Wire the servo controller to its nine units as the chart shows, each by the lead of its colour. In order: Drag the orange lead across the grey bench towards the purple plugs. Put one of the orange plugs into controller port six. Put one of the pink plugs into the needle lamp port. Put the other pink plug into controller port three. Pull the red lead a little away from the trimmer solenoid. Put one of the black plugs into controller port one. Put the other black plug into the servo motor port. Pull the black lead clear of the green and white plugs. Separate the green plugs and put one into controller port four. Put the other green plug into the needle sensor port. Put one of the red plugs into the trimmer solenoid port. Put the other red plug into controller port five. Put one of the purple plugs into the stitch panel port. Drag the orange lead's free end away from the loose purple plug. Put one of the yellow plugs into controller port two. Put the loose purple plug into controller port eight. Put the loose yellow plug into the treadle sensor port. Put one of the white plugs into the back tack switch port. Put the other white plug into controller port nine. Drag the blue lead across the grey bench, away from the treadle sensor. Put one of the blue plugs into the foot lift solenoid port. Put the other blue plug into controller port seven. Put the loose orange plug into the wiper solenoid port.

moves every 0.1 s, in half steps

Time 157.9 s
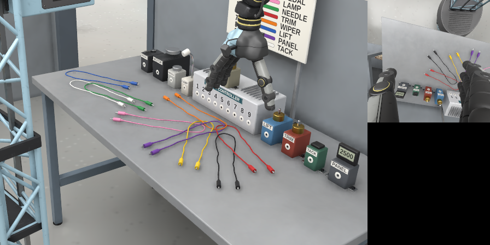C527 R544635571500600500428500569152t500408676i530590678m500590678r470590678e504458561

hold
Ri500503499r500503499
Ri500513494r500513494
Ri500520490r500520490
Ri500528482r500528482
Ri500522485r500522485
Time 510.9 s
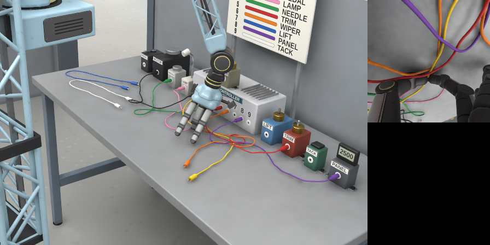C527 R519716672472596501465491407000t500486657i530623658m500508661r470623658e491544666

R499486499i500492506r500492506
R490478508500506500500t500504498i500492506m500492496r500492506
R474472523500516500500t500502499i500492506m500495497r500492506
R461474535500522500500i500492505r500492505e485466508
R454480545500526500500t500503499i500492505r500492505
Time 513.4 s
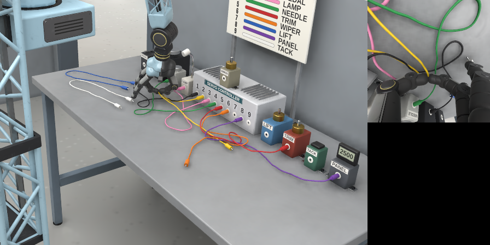C527 R482709730492596526400491503000t500487658i530595677m500507661r470594676e462533684

Rt500503498m500493496
Rt500502499i500504498m500495497r500504498
Ri500507496r500508497
Ri500509495r500509496
R500502500t500501499i500510494m500498498r500510495
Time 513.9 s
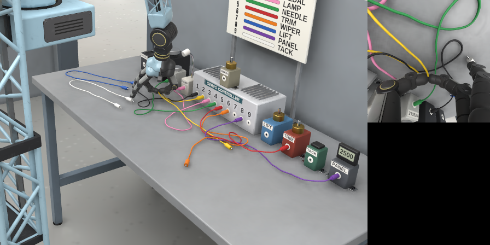C527 R482709730493596526400491503000t500487658i530600673m500507661r470601673e462533684

R500506500t500497500i500515491m500505499r500515491
R500510500t500493500i500516489m500510499r500516489
R499508499t500493500i500514490m500510499r500514490
R500492497t500494500i500511491m500508500
R503470494500498500500t500497500i500507495m500504500
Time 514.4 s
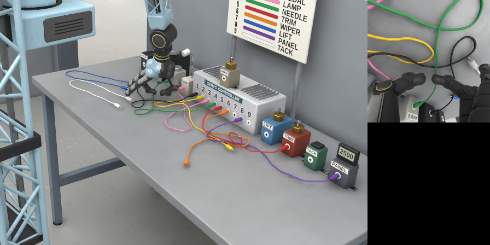C527 R482710730492596526400491503014t500480658i530620661m500517660r470619662e462533684

R518456474500486500500i500505496m500501500r500505496
R535454446500472500500r500504496
R554464419500462500500
R562474408499458501500i500503497r500504497
R564484402499456501500i500503497r500503497
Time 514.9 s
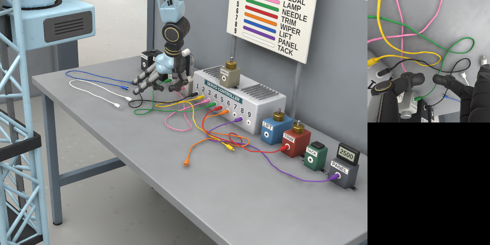C527 R491700715486596524403492478016t500479658i530621660m500519660r470621660e470524678

R564486402499454501500r500504496
R564488402499454501500r500502498
R566490403499454501500r500501499e549498463
R564494405499454499500i500503497e550502462
R564496405499454499500
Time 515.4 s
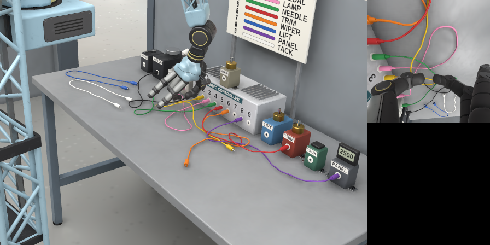C527 R508697690478596517420492440016t500479658i530621661m500519660r470625657e483522668

R554504414499460501500
R546516428499466501500i500503497
R529526456497478500500
R515530481i500503497
R501522496i500503497
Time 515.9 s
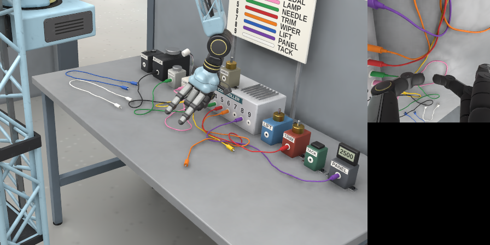C527 R517701674474596510438491422016t500479658i530619662m500519660r470625657e490528663

Ri500506494
hold
hold
R499506513500514500500t500501500
R499514526501528501500i500505496
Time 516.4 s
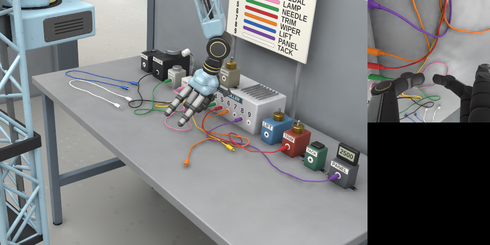C527 R517703675474596510435491425016t500479658i530619662m500519660r470625657e491529663

R496522537503542500500
R497528543501550499500i500505496
R495536541501550499500i500504496
R495542533503540500500
R498538517503524500500
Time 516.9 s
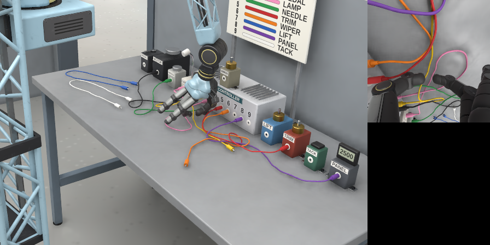C527 R516711685480596520411491456016t500480658i530624658m500519660r470625657e491536664

R502528507i500501499
R499516501
hold
hold
hold
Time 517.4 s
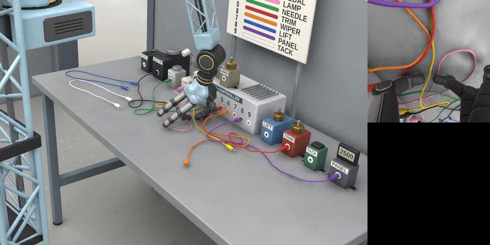C527 R517715686482596522409492459016t500480658i530625657m500519660r470625657e493539663

R500502500t500503500m500497500
Rt500505500m500495500
Rm500495500
Rt500504500m500495500
Rt500504500m500495500
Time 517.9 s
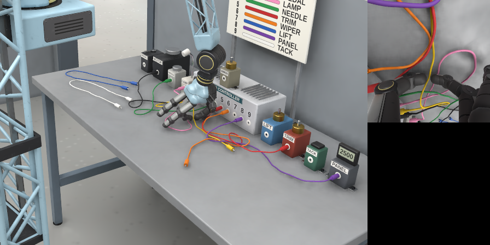C527 R517715686482596522409492459006t500484658i530625657m500514660r470625657e493539663

Rm500495500
R501500499t500504500m500495500
Rt500504500m500494500e501500499
Rt500505499m500494499
Rt500502499m500493499
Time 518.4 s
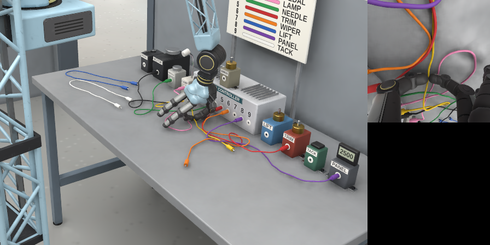C527 R517715686482596522409492459000t500487659i530625657m500509662r470625657e493539663

Rt500503498i500499501m500495497r500499501
R499496499t500506496i500494506m500491494r500494505
R497490500t500508495i500493506m500488492r500493506
R493482502500498500500i500493506r500492506
R484478509499494501500i500492506r500492506
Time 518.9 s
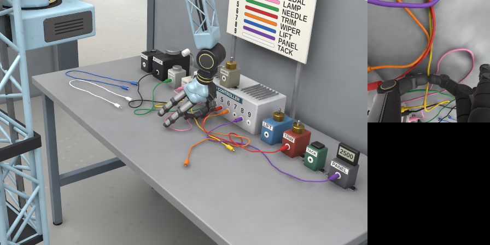C527 R516713686481596522409492458000t500488658i530619662m500507660r470618662e492537663

R474476520499492501500i500492506m500490494r500492506
R465482530500492500500i500492506r500492505e477480517
R461486532500492500500i500492505r500492505e477484517
R461490532500492500500i500492505r500492505e474488520
R461490535500492500500i500493504r500492505e473492521
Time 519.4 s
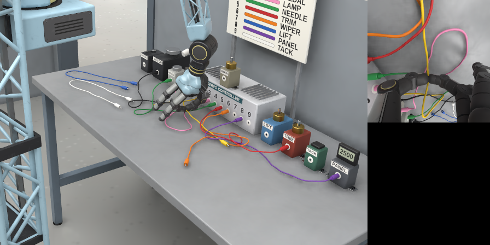C527 R507708693480596520413492452000t500488658i530607670m500507660r470607670e486532668

R461492535500494500500i500492504r500492505
R461492535500496500500r500491504
R461492535500496500500i500494503r500493503
R462492533500496500500i500494503r500495502
R466494529500496500500
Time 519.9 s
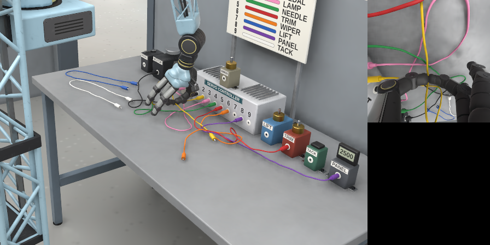C527 R497706702479596519415492448000t500488658i530598675m500507660r470596676e479530673

R471496523500496500500
R481498515
R489498509
hold
hold
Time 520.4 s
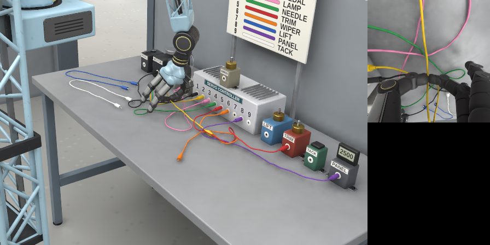C527 R493706705479596519416492447000t500488658i530595676m500507660r470595676e475529676

hold
R496500504
R489500512
R480498519
R476498524
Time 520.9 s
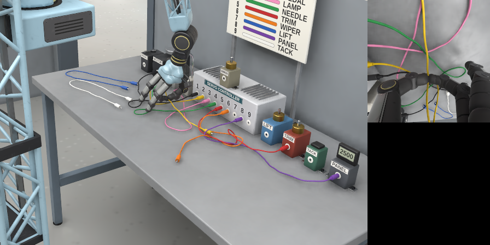C527 R491706708479596519416492447000t500488658i530595676m500507660r470595676e473530677

R472498528
R469498531
R468498533
R471496533
R471498533
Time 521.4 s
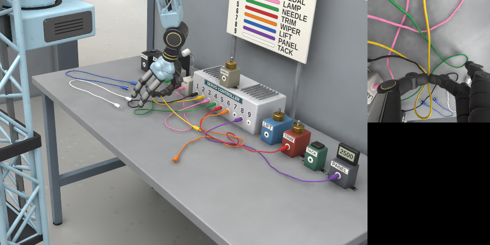C527 R483705716479596518416492447000t500488658i530595676m500507660r470595676e466530681

R469498531e478502512
R468498530
R469496531
R472496528
R476498524
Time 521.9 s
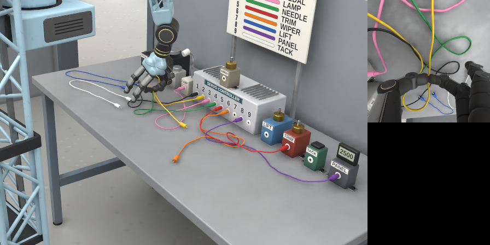C527 R475705724479596518416492447000t500488658i530595676m500507660r470595676e459530685

R484500518
R491500510
R496498504
R499498501
hold
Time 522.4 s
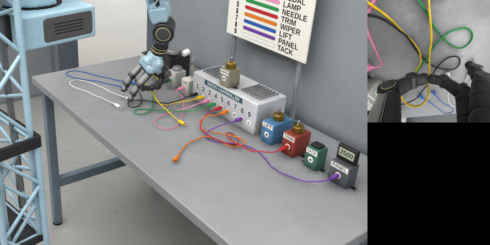C527 R473704726479596518416492447000t500488658i530595676m500507660r470595676e456530686

hold
R501486496500502500500
R502470491500504500500
R503444484500510500500
R503424476500514500500
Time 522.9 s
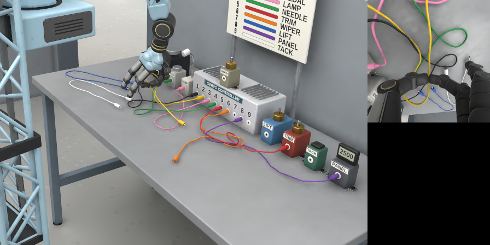C527 R473698725480596519414492450000t500488658i530595676m500507660r470595676e456524685

R505412470500518500500
R505410464499520501500e501408463
R506412457499524501500e502410459
R507414450500528503500e500410455
R508420443499532501500e499414450
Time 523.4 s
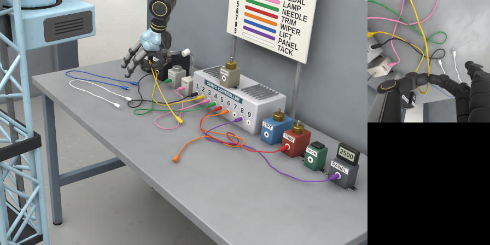C527 R475675715484596524405492468000t500488658i530595676m500507660r470595676e457500674

R508424440499536501500e499418448
R508428437499538501500
R508430434499538501500
R506436433500540500500
R506440430500544500500
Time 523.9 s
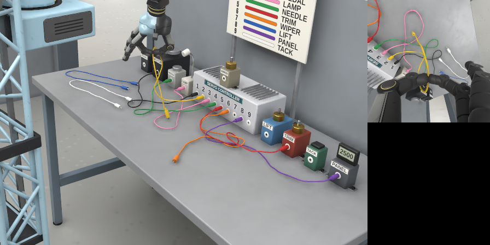C527 R477656699493596528400492503000t500488658i530595676m500507660r470595676e457479659

R507444426499546501500
R507450426499548501500
R507462423499552501500
R507474423499554501500
R510494423500558500500
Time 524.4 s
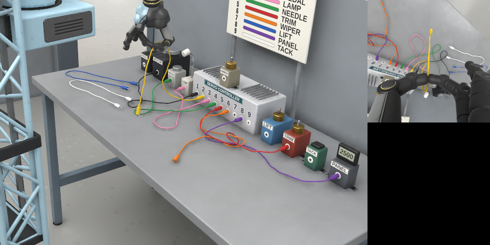C527 R479645679505596528412490547000t500488658i530595676m500507660r470595676e449466650

R510514429500558500500
R513544444499552499500
R516570464499540499500
R519588488499526499500
R522594509499516499500
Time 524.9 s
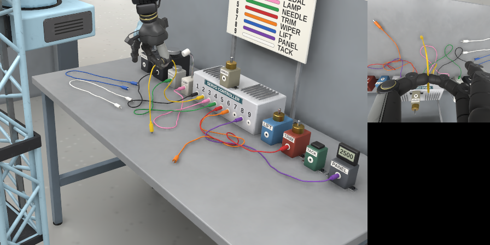C527 R483657667515596524439490578000t500488658i530595676m500507660r470595676e446479665

R528592523499510499500
R534588531500508500500
R542584537500508500500
R544580537500508500500
R540568536501508499500
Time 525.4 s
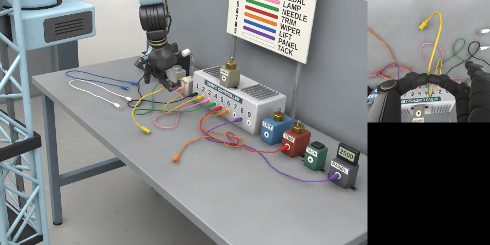C527 R493680675517596521446491584000t500488658i530595676m500507660r470595676e455502676

R534556531501508499500
R522540523
R515526513500502500500
R507510507
hold
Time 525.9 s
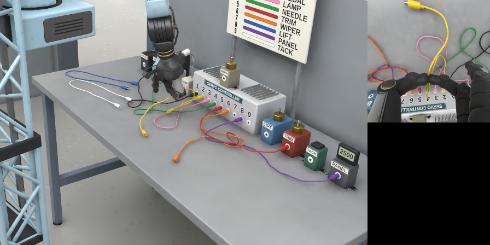C527 R499690680518596521449491586000t500488658i530595676m500507660r470595676e459511679

hold
hold
hold
R500500500
hold
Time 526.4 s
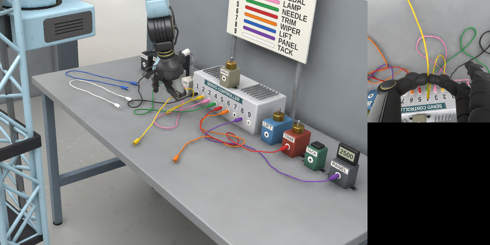C527 R499690680519596521449491586000t500488658i530595676m500507660r470595676e459511679

hold
R504490493
R508480485500502500500
R514464472e506466481
R521450462500502500500
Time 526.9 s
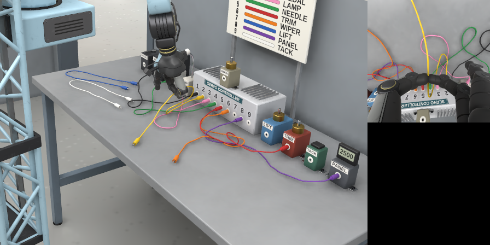C527 R501684676519596521450491586000t500488658i530595676m500507660r470595676e459508677

R526440456500504500500
R530442452
R540460455500502500500
R545486465500502500500
R540526488
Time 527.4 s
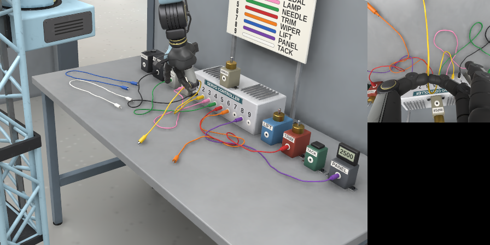C527 R510675666520596521452491587000t500488658i530595676m500507660r470595676e467497666

R530560511
R521578522
R515578522
R510568519
R505556518
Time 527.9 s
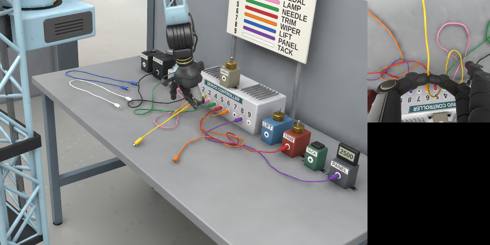C527 R515693671519596520452491587000t500488658i530595676m500507660r470595676e473514671

R502542513
R502526507
R501512501
hold
hold
R500500500
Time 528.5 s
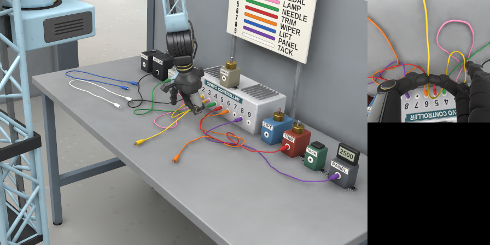C527 R515698672520596520452491587000t500488658i530595676m500507660r470595676e474521674

hold
R500504500t500502498i500508496m500496497r500508496
R500508500t500493499i500517491m500507499r500517491
R500510500t500488501i500528482m500515500r500523487
R499506499t500487500m500515500r500517489
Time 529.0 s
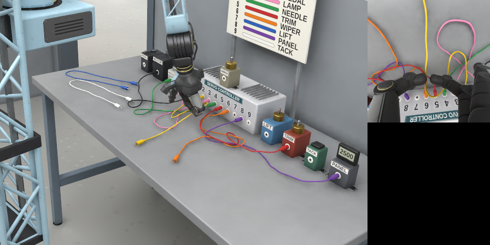C527 R516700672520596521452491587011t500482658i530616665m500515660r470614666e474522674

R490490493i500514489m500511500r500515489
R481474485500496500500t500496500m500505500r500506495
R469466478500476500500m500501500r500510492
R460468472500454500500i500501499r500505496
R463478472500436500500r500503497
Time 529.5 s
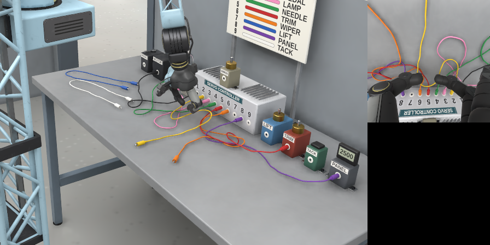C527 R508693667515596525434491574024t500475658i530624658m500523660r470624658e471517674

R466490475500428500500
R472496477499426501500
R471498479499426501500i500502498e500512506
R472500480500424500500
R472502480500424500500
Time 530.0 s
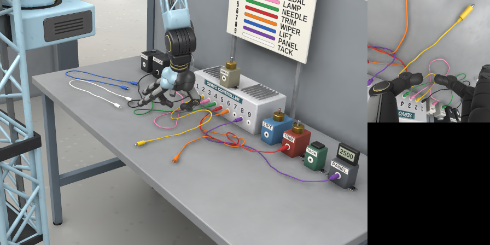C527 R500692662496596528402492515024t500475658i530623659m500522660r470625657e470520676

R474502482499426501500
R474500482499426501500
R474500482500426500500
R474502482500426500500
R474504482497426500500
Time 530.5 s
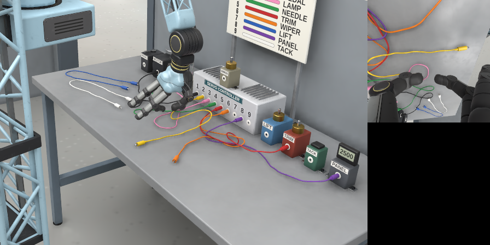C527 R492692657479596520414492449024t500475658i530623659m500522660r470625657e467524679

R475504483497426500500e464520525
R474502484499426499500e457518526
R474502484500424500500
R474502484499424501500
R475504483497426500500
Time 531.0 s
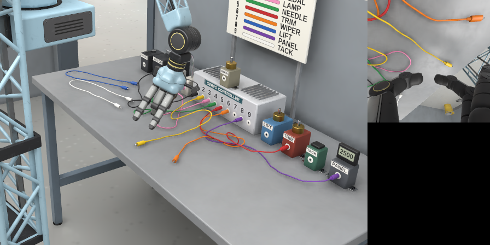C527 R485693652472596502466492406024t500475658i530623659m500522660r470625657e457528685

R475504483499426499500
R472504483499426499500
R474506482499426499500
R472506483499426499500e443508521
R474506484497426500500
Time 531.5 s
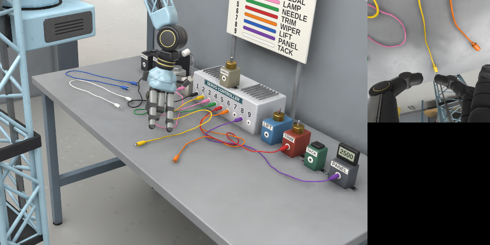C527 R479695646478596484533492406024t500475658i530623659m500522660r470625657e445529690

R474506484497426500500
R474508484499426499500
R475510483499428499500
R475516486499434499500e468500509
R479522487499446499500e481510507
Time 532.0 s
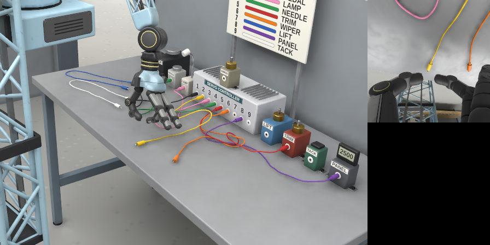C527 R472698642492596473583492445024t500475658i530623659m500522660r470625657e434529693

R488526492499468499500e493518505
R496528496500486500500e502524504
R499518499e503518503
Re501504501
hold
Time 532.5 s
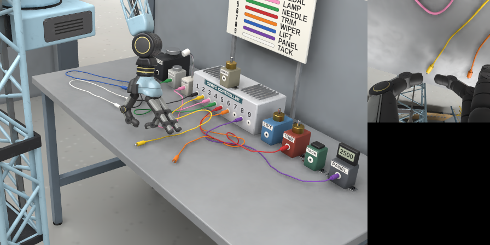C527 R472702641495596473588491454024t500475658i530623659m500522660r470625657e434533694

hold
R504512496500504500500
R507524490500510500500
R508536483500514500500
R507542480500514500500
